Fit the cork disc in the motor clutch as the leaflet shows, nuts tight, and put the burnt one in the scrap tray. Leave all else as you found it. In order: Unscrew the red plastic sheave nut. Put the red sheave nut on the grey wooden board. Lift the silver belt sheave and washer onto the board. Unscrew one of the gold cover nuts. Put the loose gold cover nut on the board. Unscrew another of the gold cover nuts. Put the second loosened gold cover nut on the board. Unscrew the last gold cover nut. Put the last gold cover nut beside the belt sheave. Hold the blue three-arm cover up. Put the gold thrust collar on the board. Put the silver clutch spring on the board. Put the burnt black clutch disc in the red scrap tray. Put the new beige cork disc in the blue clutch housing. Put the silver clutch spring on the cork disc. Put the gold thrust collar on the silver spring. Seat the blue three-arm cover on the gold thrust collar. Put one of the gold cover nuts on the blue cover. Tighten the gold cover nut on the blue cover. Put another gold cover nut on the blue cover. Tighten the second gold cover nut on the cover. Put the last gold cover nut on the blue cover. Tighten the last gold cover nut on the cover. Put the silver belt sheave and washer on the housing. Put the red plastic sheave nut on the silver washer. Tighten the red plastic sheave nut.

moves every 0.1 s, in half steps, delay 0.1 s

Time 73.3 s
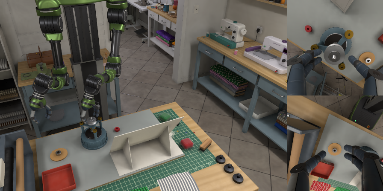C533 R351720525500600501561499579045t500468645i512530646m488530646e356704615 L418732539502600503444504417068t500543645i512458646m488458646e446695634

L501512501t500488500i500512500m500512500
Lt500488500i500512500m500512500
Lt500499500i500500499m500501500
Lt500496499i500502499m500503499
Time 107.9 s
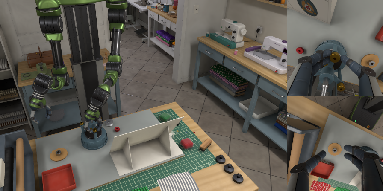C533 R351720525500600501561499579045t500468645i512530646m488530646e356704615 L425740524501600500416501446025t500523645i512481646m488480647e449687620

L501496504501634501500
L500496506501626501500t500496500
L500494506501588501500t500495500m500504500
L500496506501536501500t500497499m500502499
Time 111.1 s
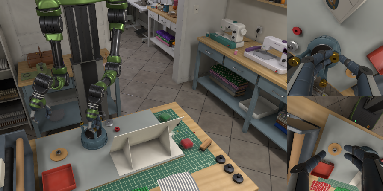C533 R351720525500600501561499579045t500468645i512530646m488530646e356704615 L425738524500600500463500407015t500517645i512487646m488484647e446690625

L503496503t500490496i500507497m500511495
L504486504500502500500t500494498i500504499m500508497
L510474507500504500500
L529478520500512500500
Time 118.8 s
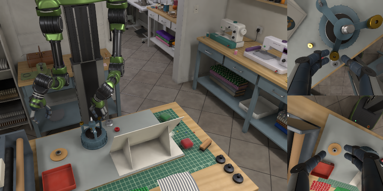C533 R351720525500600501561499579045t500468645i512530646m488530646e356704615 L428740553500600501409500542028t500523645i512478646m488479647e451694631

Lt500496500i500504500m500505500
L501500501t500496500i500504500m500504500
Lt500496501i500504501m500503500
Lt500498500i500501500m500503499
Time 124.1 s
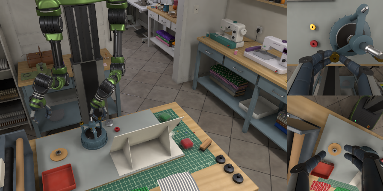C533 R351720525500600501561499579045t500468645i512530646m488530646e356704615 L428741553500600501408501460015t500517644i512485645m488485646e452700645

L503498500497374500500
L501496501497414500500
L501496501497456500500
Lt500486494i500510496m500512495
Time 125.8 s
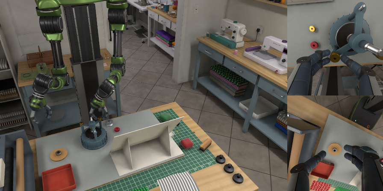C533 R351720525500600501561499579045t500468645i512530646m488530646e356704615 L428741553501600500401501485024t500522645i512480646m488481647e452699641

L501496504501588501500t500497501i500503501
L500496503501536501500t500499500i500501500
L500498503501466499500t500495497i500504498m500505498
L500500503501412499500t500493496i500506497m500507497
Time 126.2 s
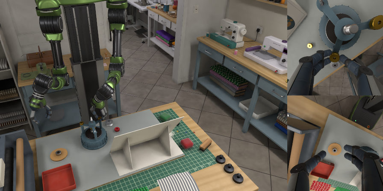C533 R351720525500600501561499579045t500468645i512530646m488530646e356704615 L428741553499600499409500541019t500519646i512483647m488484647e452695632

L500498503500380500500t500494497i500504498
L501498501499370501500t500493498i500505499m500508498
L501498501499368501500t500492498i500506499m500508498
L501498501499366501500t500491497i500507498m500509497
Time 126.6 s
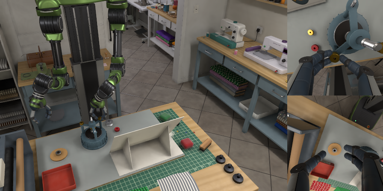C533 R351720525500600501561499579045t500468645i512530646m488530646e356704615 L428741553501600500402501480016t500518644i512485646m488484646e452699642

L501498501499366501500t500489497m500510497
L501498501497374500500t500492497i500505498m500507497
L501498501497414500500t500497499i500502499m500502499
L501498501497466500500t500501500i500499500m500499500
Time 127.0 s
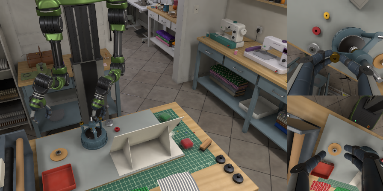C533 R351720525500600501561499579045t500468645i512530646m488530646e356704615 L429741553499600501448501415016t500518645i512485646m488485647e451702651

L500498503499534499500t500503500i500498500m500498500
L500498503499588499500t500504500i500497500m500497500
L500498503499620499500t500504500i500496500m500496500
L500498503499630501500
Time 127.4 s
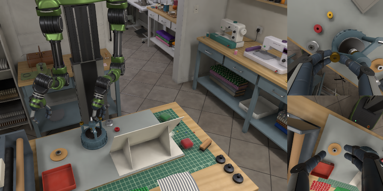C533 R351720525500600501561499579045t500468645i512530646m488530646e356704615 L429741553500600501442501418021t500521645i512483646m488483647e451702651

L499498501500632503500t500501500i500496500m500496500
L500498503500632503500t500497501i500504501m500505500
L498498504501632501500m500505500
L500496506501624501500t500496500i500505500m500505500
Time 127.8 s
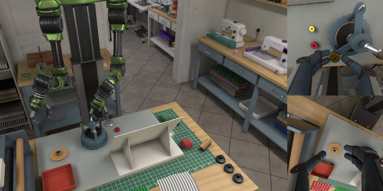C533 R351720525500600501561499579045t500468645i512530646m488530646e356704615 L428741553501600500401501485026t500523645i512480647m488480647e452699641

L501496504501586501500t500495500i500503500m500503500
L501496504501536501500t500498499i500503499m500502499
L500498503501468499500t500495498i500506498m500505498
L501498501501414499500t500492497i500509497m500508497
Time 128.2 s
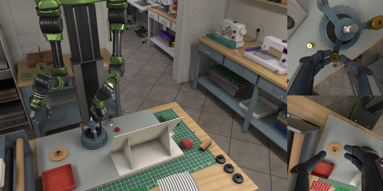C533 R351720525500600501561499579045t500468645i512530646m488530646e356704615 L428741553499600499409500541018t500519646i512483647m488483647e452695633

L501498501500380500500t500493498i500507498m500507498
L501498501499368501500t500493498m500507498
L501498501499366501500i500506498
L501498501499368501500t500492497i500507497
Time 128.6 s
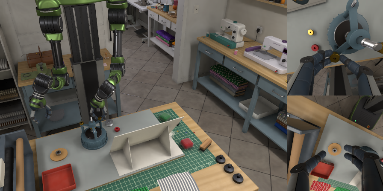C533 R351720525500600501561499579045t500468645i512530646m488530646e356704615 L428741553501600500402501479016t500518645i512485647m488485647e452699642

L501498501499368501500t500490496i500508497m500508497
L503498500497376500500t500492497i500506498m500506498
L500498500497414500500t500497499i500502499m500502499
L501498501497468500500t500501500i500499500m500499500
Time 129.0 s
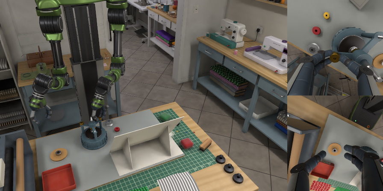C533 R351720525500600501561499579045t500468645i512530646m488530646e356704615 L429741553499600501448501415016t500518645i512485647m488485646e451702651

L501498501499534499500t500503500i500498500m500498500
L500498503499588499500t500504500i500497500m500497500
L500498503500618500500t500504500i500496500m500496500
L498498504500630500500i500494500m500495500
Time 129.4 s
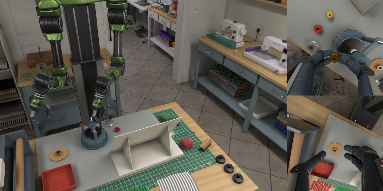C533 R351720525500600501561499579045t500468645i512530646m488530646e356704615 L429741553500600500443500418021t500521645i512483647m488482647e451702651

L500498503499632501500m500496500
L498498504500632503500t500497501i500505500m500505500
L498498504501632501500i500506500m500505500
L500496506501626501500t500496501m500505500
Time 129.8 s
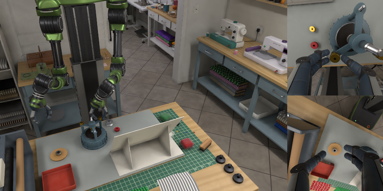C533 R351720525500600501561499579045t500468645i512530646m488530646e356704615 L428741553501600499401501485027t500523645i512479647m488479647e452699641

L501496504501588501500t500494500i500504500m500504500
Lt500497499i500503499m500502499
Lt500494497i500505498m500505498
Lt500491496i500508497m500508497
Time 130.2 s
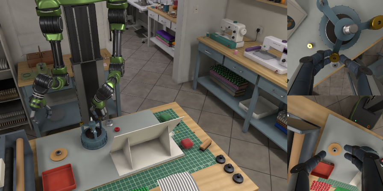C533 R351720525500600501561499579045t500468645i512530646m488530646e356704615 L428741553500600499409500542018t500518646i512484647m488483647e452695632

hold
L500498503500492500500t500493498
L500498503500454500500
L501498501500412500500
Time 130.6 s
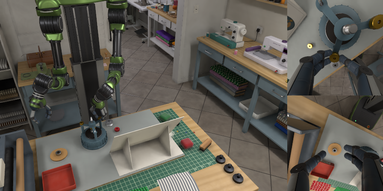C533 R351720525500600501561499579045t500468645i512530646m488530646e356704615 L428741553500600500408500539016t500518645i512485647m488484646e451695632

L501498501500382500500
L501498501500370500500
L501498501499366501500t500492497
L501498501499366501500t500491496i500507497m500508497
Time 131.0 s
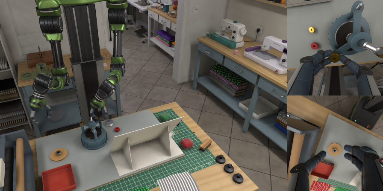C533 R351720525500600501561499579045t500468645i512530646m488530646e356704615 L428741553501600501405501469016t500518645i512485646m488485646e452699642

L501498501499368501500t500490496i500508497
L503498500497376500500t500492497i500506498m500507498
L501498501497416500500t500497499i500502499m500502499
L501498501497468500500t500501500i500499500m500499500
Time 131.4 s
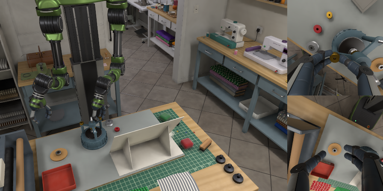C533 R351720525500600501561499579045t500468645i512530646m488530646e356704615 L429741553500600501455501411016t500518645i512485646m488485646e451702651

L500498503499534499500t500502500i500498500m500498500
L500498503500588500500t500503500i500497500m500497500
L500498503500618500500t500504500i500496500m500496500
L500498503499630501500t500505500i500494500m500495500
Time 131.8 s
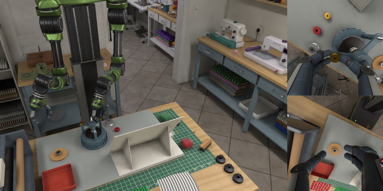C533 R351720525500600501561499579045t500468645i512530646m488530646e356704615 L429741553501600501435501424022t500521645i512482646m488482647e451702651

L498496504499632501500t500503500
L498498504500632503500t500496500i500505500m500505500
L498498504501632501500t500496500i500505500m500505500
L501498504501626501500t500496500i500505500m500505500
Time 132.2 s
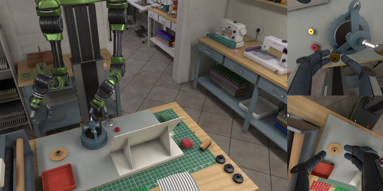C533 R351720525500600501561499579045t500468645i512530646m488530646e356704615 L428741553501600499400501495024t500522645i512481647m488481647e452699642

L501496504503588503500t500496500i500504500m500504500
L501496504503536503500t500496500
L500498503503466500500t500501500i500501500m500501500
L500498503501412499500t500497498i500504498m500504498
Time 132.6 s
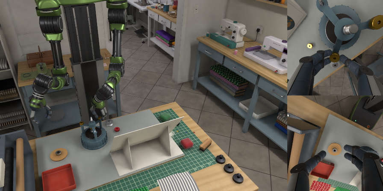C533 R351720525500600501561499579045t500468645i512530646m488530646e356704615 L428741553499600500408499539018t500519645i512484647m488484647e452695632

L500498503500380500500t500492497i500507497m500508497
L500498503500370500500t500489496i500508497m500510496
L501498501499366501500m500509497
L501498501499366501500
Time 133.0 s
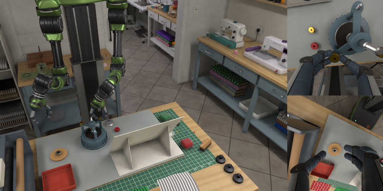C533 R351720525500600501561499579045t500468645i512530646m488530646e356704615 L428741553500600501405501470016t500518644i512485646m488485646e452699642

L501498501497366500500
L501498501497374500500t500493498i500505499m500506498
L501498501497414500500t500497499i500502499m500502499
L500498503497466500500t500501500i500499500m500499500
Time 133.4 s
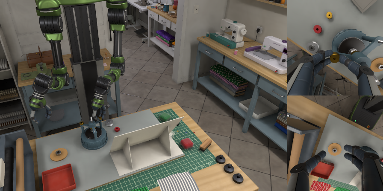C533 R351720525500600501561499579045t500468645i512530646m488530646e356704615 L429741553500600501455501411016t500518644i512486646m488485646e451702651

L500498503499534499500t500502500i500498500m500498500
L500498503499588499500t500503500i500497500m500497500
L500498503500618500500t500504500i500496500m500496500
L498498504499630501500
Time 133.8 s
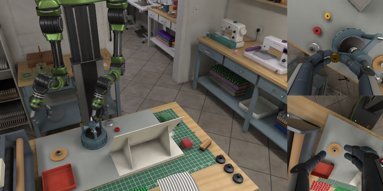C533 R351720525500600501561499579045t500468645i512530646m488530646e356704615 L429741553501600501435501424022t500521645i512483646m488482646e451702651

L499496501500632503500t500501500i500496500m500496500
L500498503500632503500t500497501i500504500m500504500
L500498503500632503500
L500498506501624501500t500496500
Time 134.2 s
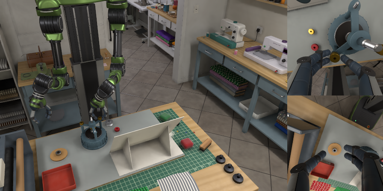C533 R351720525500600501561499579045t500468645i512530646m488530646e356704615 L428741553501600499400501496024t500522645i512482646m488481647e452699641

L500496506501586501500t500495500i500503500m500504500
L500496503501536501500t500498499i500501499m500501499
L500498503501468499500t500495498i500505498m500504498
L501498501501414499500t500491496i500509497m500507497
